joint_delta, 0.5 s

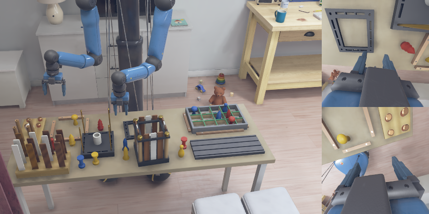R joints 40 -8 128 0 -114 -40, 312 -410 162, 8 -7 -99, 0 -100 7, 94. L joints -36 11 96 0 -107 36, 420 -28 102, 0 1 -100, 0 -100 -1, 48. Torso joints 736. Base. Camera 1901 137 1226, -81 3 -59, 3 100 1

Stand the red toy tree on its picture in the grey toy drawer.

R500500501500500500500 L419637298503568582500 B500500500
